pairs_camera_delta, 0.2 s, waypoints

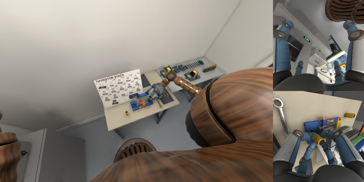R 137 62 904, -53 64 55, -80 -60 -7, 26, tips 0 -24 178, 23 -1 177, 0 22 178, -23 0 179. L -523 343 170, 0 57 82, 93 -31 21, 195, tips 0 110 179, 110 0 179, 0 -110 179, -110 0 179. Base. Head -22 55. Camera 850, 0 -57 -82

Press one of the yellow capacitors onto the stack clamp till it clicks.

R: position x=+0 y=+1 z=+4 rotation rx=+0.0 ry=-0.2 rz=+0.1 grip=-14 thumb thumb_x=+0 thumb_y=+11 thumb_z=-6 index index_x=-11 index_y=+3 index_z=-6 middle middle_x=+0 middle_y=-16 middle_z=-8 ring ring_x=+16 ring_y=-3 ring_z=-9 | L: position x=-1 y=-1 z=+0 rotation rx=+0.1 ry=+0.0 rz=+0.0 | base forward=+0 left=+0 turn_left=+0.0 | head pan=+0.1 tilt=+0.0
